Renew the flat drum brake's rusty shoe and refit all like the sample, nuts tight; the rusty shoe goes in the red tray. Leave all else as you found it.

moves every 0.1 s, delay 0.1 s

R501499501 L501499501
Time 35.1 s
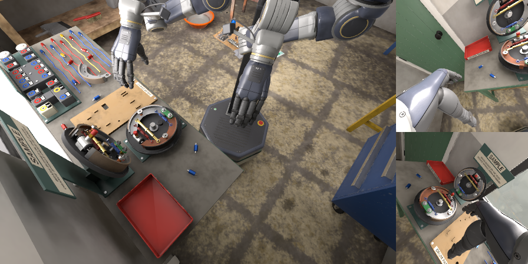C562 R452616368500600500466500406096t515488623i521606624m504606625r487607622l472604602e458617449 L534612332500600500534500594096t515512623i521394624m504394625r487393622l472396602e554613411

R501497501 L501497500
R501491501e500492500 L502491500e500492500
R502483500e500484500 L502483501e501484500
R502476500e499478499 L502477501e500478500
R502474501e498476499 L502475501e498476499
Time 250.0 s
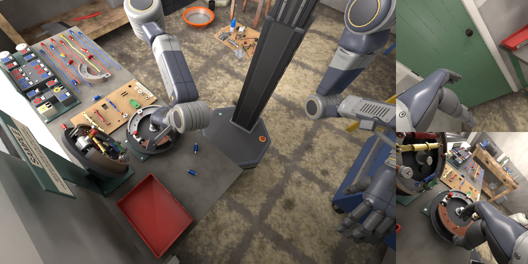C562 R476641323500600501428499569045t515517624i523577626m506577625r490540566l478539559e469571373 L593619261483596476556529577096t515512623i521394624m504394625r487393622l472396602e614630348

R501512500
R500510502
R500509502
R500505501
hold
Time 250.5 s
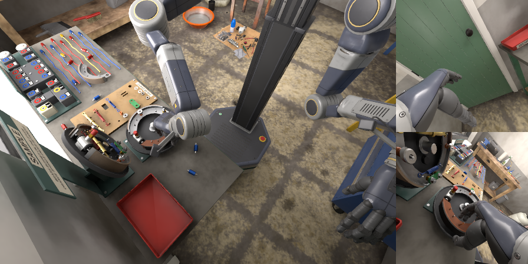C562 R477647322500600500428500569045t515517624i523577626m506577625r490540566l478539559e471575372 L593619261483596476556529577096t515512623i521394624m504394625r487393622l472396602e614630348

hold
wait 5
Rt500504500i500495500m500496500
Rt500505500m500495500
Rt500505500i500494500m500495500
Rt500504500i500494500m500495500
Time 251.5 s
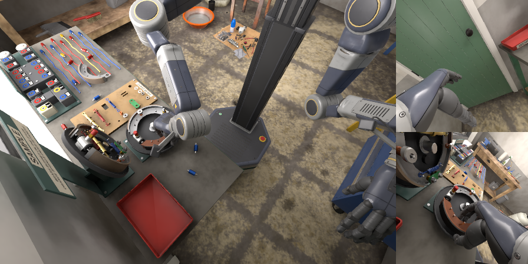C562 R477647322500600500428500569038t515520625i523573626m506573625r490540566l478539559e471575372 L593619261483596476556529577096t515512623i521394624m504394625r487393622l472396602e614630348

Rt500504500i500494500m500495500
Rt500504500i500499500m500499500
Rt500505500
Rt500505500
Rt500505499i500495499m500496499
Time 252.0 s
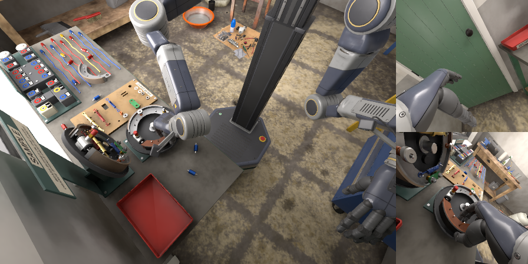C562 R477647322500600500428500569030t515526625i524570626m506571626r490540566l478539559e471575372 L593619261483596476556529577096t515512623i521394624m504394625r487393622l472396602e614630348

Rt501517495i499488497m500489497r500500498l501500498
Rt503529489i498481495m500483494r500500497
Rt504533486i498481494m499482493l501500497
Rt504534486i498480494m499482493r500500497
Rr500500497l501500498
Rl500500498
R500496501r500500497l500500498
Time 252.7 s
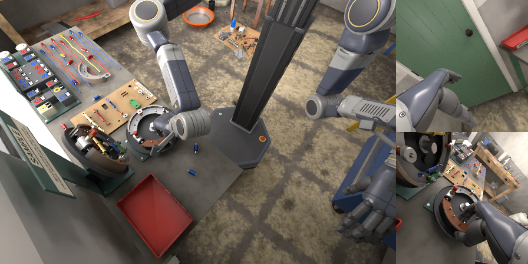C562 R477647322500600500428499569025t515528624i524567626m506569625r490540561l479539556e471575372 L593619261483596476556529577096t515512623i521394624m504394625r487393622l472396602e614630348

R500492501
R500489501r500501497l500501498
R501488501e498492500
R500483501e498489498
R500478501r500501498l500501498e497488499
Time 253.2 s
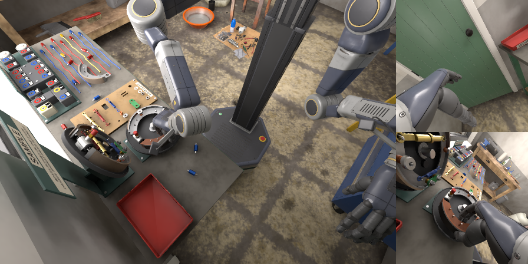C562 R477643322500600500428500569025t515528624i524567626m506569625r490541558l478540553e470573373 L593619261483596476556529577096t515512623i521394624m504394625r487393622l472396602e614630348

R500475501e497484499
R501474500e499477496
R505473497r499502499e502471494
R510475491e510470487
R514484478e523478478
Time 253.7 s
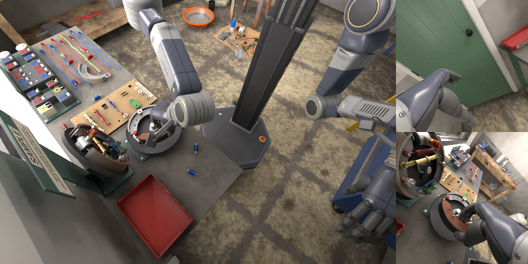C562 R478630321500600500427500569025t515528624i524567626m506569625r490543556l478541551e469563371 L593619262483596476556529578096t515512623i521394624m504394625r487393622l472396602e614630348

R516493468500498500500e532493474
R511498473500491500500e524499481
R504499483500484500500e510497493
R498498489499481500500e502497497
R497499489499481500500e501495499
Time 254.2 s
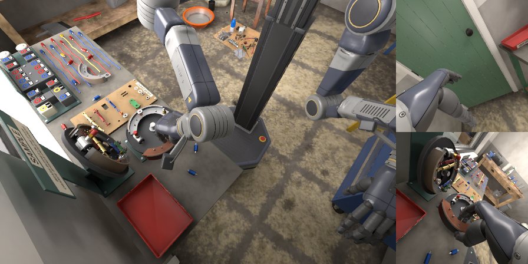C562 R484627308500600501417500556025t515528624i524567626m506569625r489543556l478541551e480557362 L593619261483596476556529578096t515512623i521394624m504394625r487393622l472396602e614630348

R496499485500481500500
R497498482500481500500
R496499482499482500500
R496499482499482500500
R495498482500481500500
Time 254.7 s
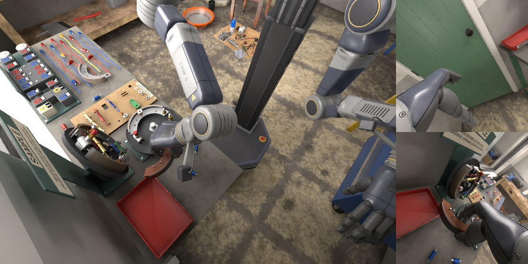C562 R482627299500600501403500524025t515528624i524567626m506569625r489543556l478541551e481555362 L593619261483596476556529578096t515512623i521394624m504394625r487393622l472396602e614630348

R495498482499481500500
R495498482499481500500
R496498482499481500500
R496498482499482500500
R495499482499482500500
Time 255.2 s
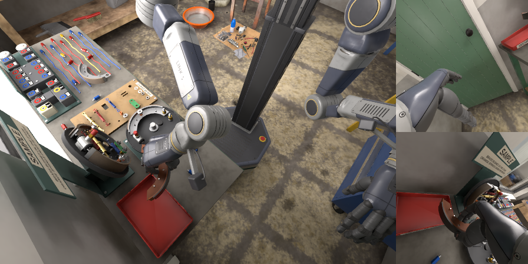C562 R479627288500600500401500488025t515528624i524567626m506569625r489543556l478541551e480555362 L593619261483596476556529577096t515512623i521394624m504394625r487393622l472396602e614630348

R495499483500481500500
R496499484500481500500
R497500486499481500500
R497502488499481500500e495500504
R497502489499482500500
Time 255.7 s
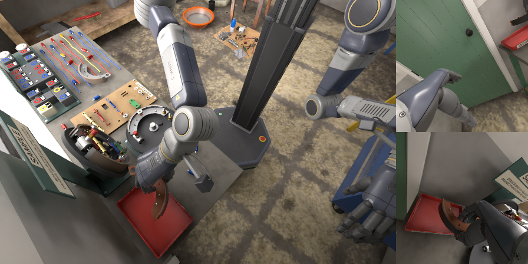C562 R477628278500600501411501454025t515528624i524567626m506569625r489543556l478541551e478556364 L593619261483596476556529577096t515512623i521394624m504394625r487393622l472396602e614630348

R497502490499482500500
R498505490499482500500
R497509488499484500500
R496523485499491500500
R497536484
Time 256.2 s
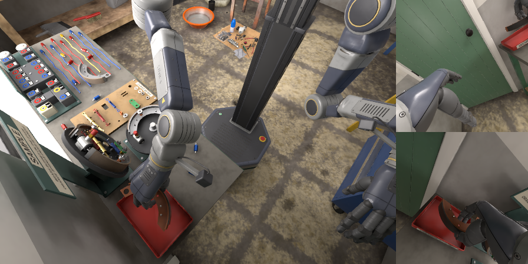C562 R476632271500600500430500429025t515528624i524567626m506569625r489543556l478541551e476559365 L593619261483596476556529577096t515512623i521394624m504394625r487393622l472396602e614630348

R499538490
R499533497e518521491
R500525501
R500517502
R500511502
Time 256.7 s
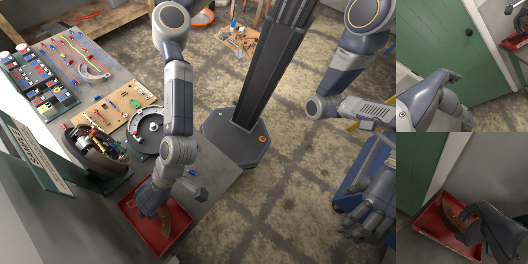C562 R475651267500600500430500428025t515528624i524567626m506569625r489543556l478541551e486573361 L593619261483596476556529578096t515512623i521394624m504394625r487393622l472396602e614630348

R500509502500500500500
R500507502
R501506502
R501502502
R500499502
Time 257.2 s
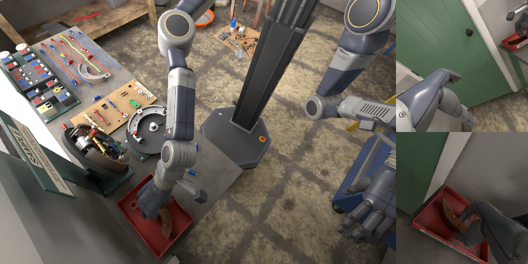C562 R475656267500600500430500428025t515528624i524567626m506568625r489543556l478541551e489576360 L593619261483596476556529577096t515512623i521394624m504394625r487393622l472396602e614630348

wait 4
R500500502t502518494i498490497m500491497
Rt500501500i500499500m500499500
Rt500499500i500502500m500501500
R501499502t500498500i500503500m500503500
Rt500497500i500504500m500504500
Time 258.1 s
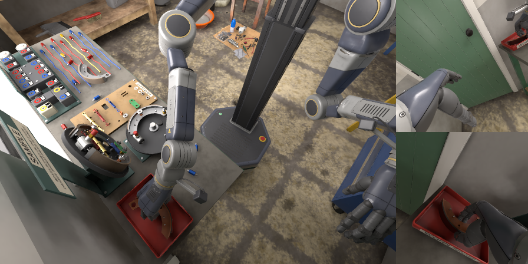C562 R475656267500600500430500428029t515525625i524569626m506570626r489543556l478541551e489576360 L593619261483596476556529577096t515512623i521394624m504394625r487393622l472396602e614630348

Rt500492500i500507500m500508500r500499502l500499501
Rt500491500i500507500m500508500r501496503l501497503
Rt500494500m500503500r500499505l501498505
Rr500499504
Rr500500507
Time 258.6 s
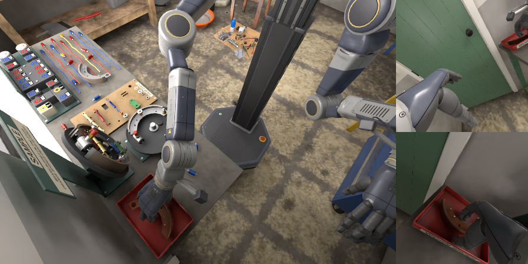C562 R475656267500600500430500428046t515517625i524577626m506578626r490540559l478539554e489576360 L593619261483596476556529577096t515512623i521394624m504394625r487393622l472396602e614630348

Rr500499505l500501503
Rl500500504
Rr500500502l500500502
R500497502r500500501l501500501
R500492502l501500501
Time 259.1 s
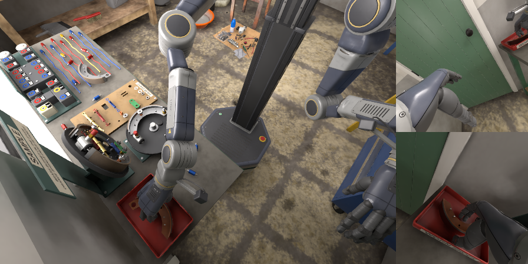C562 R475656267500600500430500428046t515516625i524577626m506577626r490540566l478539559e489576360 L593619261483596476556529577096t515512623i521394624m504394625r487393622l472396602e614630348

R499486502
R500479502
R500471502
R501463505e485475505
R502457512e479470508
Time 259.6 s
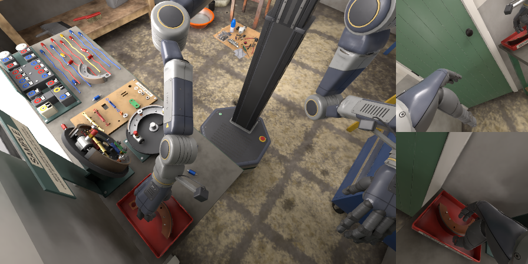C562 R475647267500600500430500428046t515516625i524577626m506577626r490540566l479539560e484571361 L593619261483596476556529577096t515512623i521394624m504394625r487393622l472396602e614630348

R505460524e472468517
R507470538
R508483548
R509494553e471483531
R509499554e475484531
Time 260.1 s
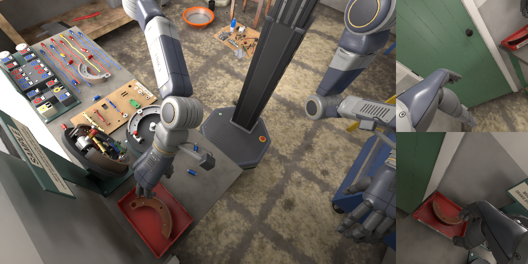C562 R478630281500600500430499428046t515516625i524577626m506577626r490540566l479539560e469555372 L593619261483596476556529577096t515512623i521394624m504394625r487393622l472396602e614630348

R506500555e478486531
R501500555
R495501554
R489500553e482491539
R484500552501498500500e484490543
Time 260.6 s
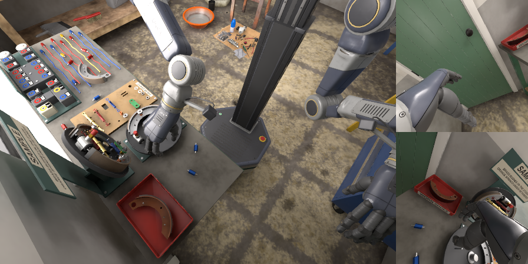C562 R479629310500600500430499428046t515516625i524577626m506577626r490540566l479539560e456548390 L593619261483596476556529577096t515512623i521394624m504394625r487393622l472396602e614630348

R479500549e486489547
R475500546500498499500e489490551
R470500544500498499500e494489552
R467501542500498500500e496497556
R464500539500498500500e500503556
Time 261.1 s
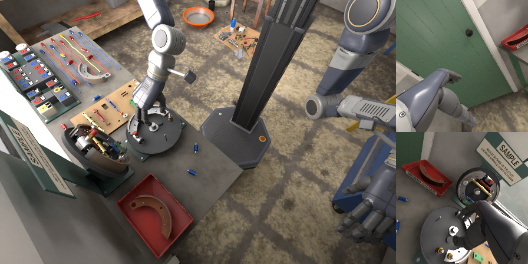C562 R466629336500600500433500426046t515516625i524577626m506577626r490540566l479539560e449542417 L593619262483596476556530577096t515512623i521394624m504394625r487393622l472396602e614630348

R463501538500498500500e504501554
R462502538500498500500e508504552
R462503537
R461505535500498500500
R461506534
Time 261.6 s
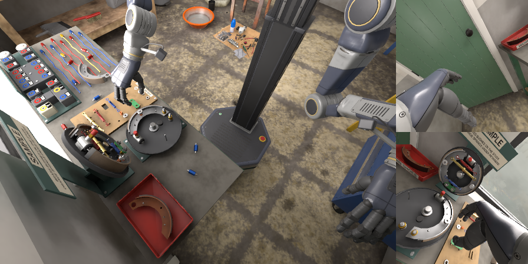C562 R445631357500600500435500424046t515516625i524577626m506577626r490540566l479539560e451542446 L593619262483596476556530577096t515512623i521394624m504394625r487393622l472396602e614630348

R460506533500497500500e511492521
R460507533500497500500e509493515
R459508532500497501500e506499511
R458509531500497501500e504511514
R458510530500497500500e505535523
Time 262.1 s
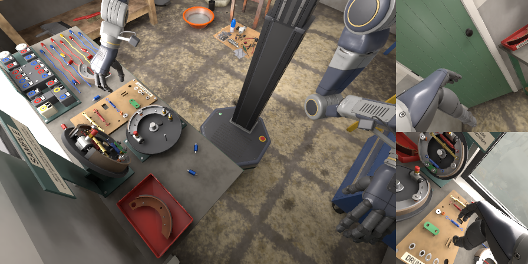C562 R422635374500600500439500421046t515516625i524577626m506577626r490540566l479539560e456539457 L593619262483596476556529577096t515512623i521394624m504394625r487393622l472396602e614630348

R458510530500497500500e507548525
R459510531500497501500
R458510530500497501500
R460510529501497501500
R462509527501497501500e498528492
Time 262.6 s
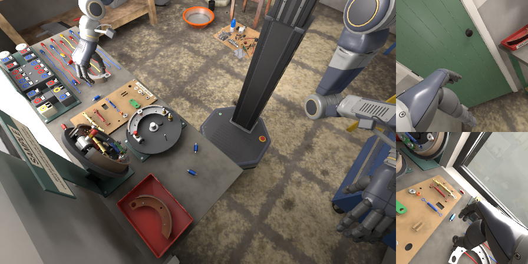C562 R398641390500600499443500418046t515516625i524577626m506577626r490540566l479539560e460561467 L593619262483596476556530577096t515512623i521394624m504394625r487393622l472396602e614630348

R466508524500497501500e496520488
R472507521
R479504516
R485502511501499501500
R492501507
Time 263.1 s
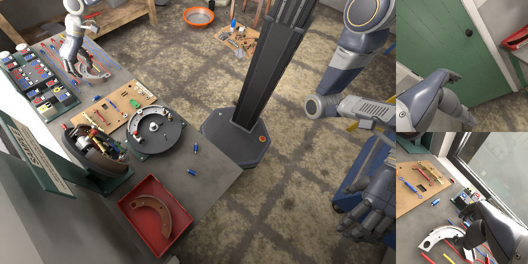C562 R381645402500600499446500416046t515516625i524577626m506577626r490540566l479539560e458572462 L593619262483596476556529577096t515512623i521394624m504394625r487393622l472396602e614630348

hold
R500499501500500500500
hold
hold
hold
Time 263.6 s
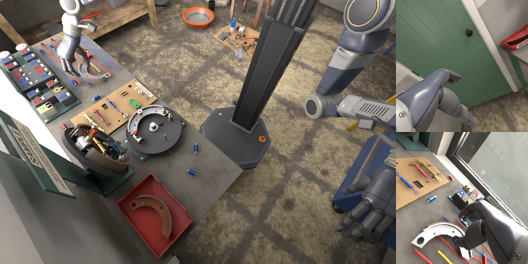C562 R378646404500600500447500415046t515516625i524577626m506577626r490540566l479539560e457574459 L593619262483596476556529577096t515512623i521394624m504394625r487393622l472396602e614630348

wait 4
R502498500
hold
hold
hold
R502507501
R502514502
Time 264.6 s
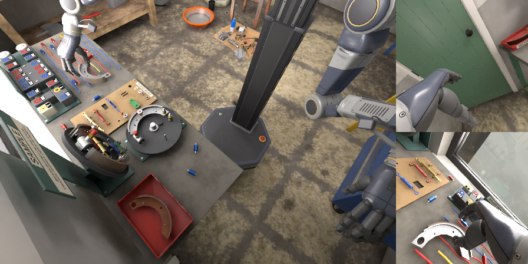C562 R379646404500600500447500415046t515516625i524577626m506577626r490540566l479539560e457573460 L593619262483596476556529577096t515512623i521394624m504394625r487393622l472396602e614630348

R502516501
R502513500
R501511500
R501510500
R501509500
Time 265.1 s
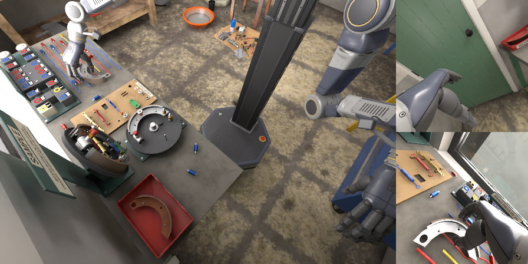C562 R379654404500600500447500415046t515516625i524577626m506577626r490540566l479539560e458579458 L593619262483596476556529577096t515512623i521394624m504394625r487393622l472396602e614630348

R501507500
R502504500
hold
hold
hold
Rt500506500i500494500m500494500
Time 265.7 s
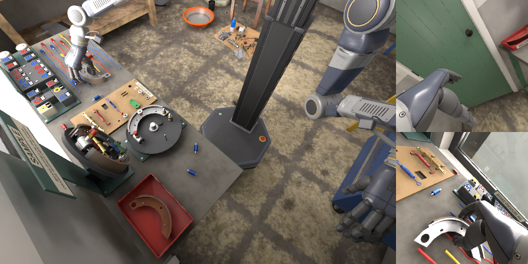C562 R379657404500600500447500415046t515516625i524577626m506577626r490540566l479539560e458581456 L593619262483596476556529577096t515512623i521394624m504394625r487393622l472396602e614630348

hold
Rt500506500i500494500m500494500
Rt500505500i500493500m500494500
Rt500505500i500493500m500494500
Rt500505500i500493500m500494500
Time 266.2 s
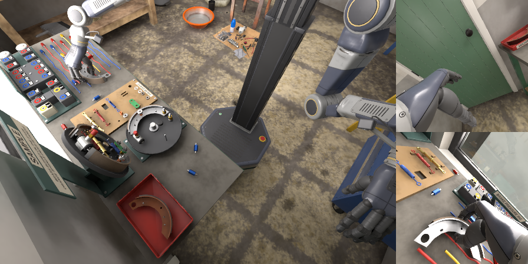C562 R379657404500600500447500415031t515523625i524569626m506569626r490540566l479539560e458581456 L593619262483596476556529577096t515512623i521394624m504394625r487393622l472396602e614630348

Rt500507498i499496498m500496498
Rt502520494i498490497m499491496r500500497l500500498
Rt503533487i498485494m499486493
Rt504536486i498483494m499484493r500500497l501500497
Ri498481494m499483493r500500497l501501497
R501498500r500500497
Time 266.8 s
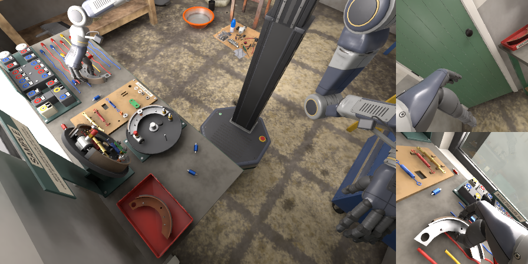C562 R379657404500600500447500415026t515526624i524566625m506567625r490540563l479539557e458581456 L593619262483596476556529577096t515512623i521394624m504394625r487393622l472396602e614630348

R501496500r500500497l500500498e498495500
R501491500m500483493r500500497l500500498
R501486500
R501483500r500501497l500501498
R501482501
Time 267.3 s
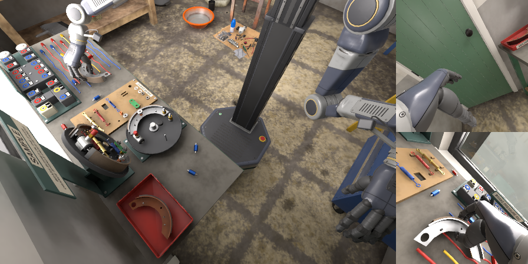C562 R379655404500600500447500415026t515526624i525566626m506567625r490540559l479540554e457579457 L593619262483596476556529577096t515512623i521394624m504394625r487393622l472396602e614630348

R502484501
R502490500i496482494r500501499l500501498
R501494500
hold
Rr499501499
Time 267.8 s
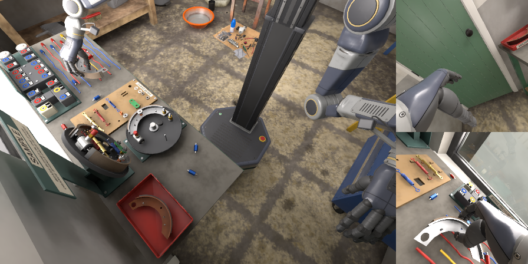C562 R379649404500600500447500415026t515526624i524566626m506566625r490541557l478542551e457576459 L593619262483596476556529577096t515512623i521394624m504394625r487393622l472396602e614630348

hold
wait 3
R502487500
R502475500
R503464499e498477507
R507460496500499500500e499473508
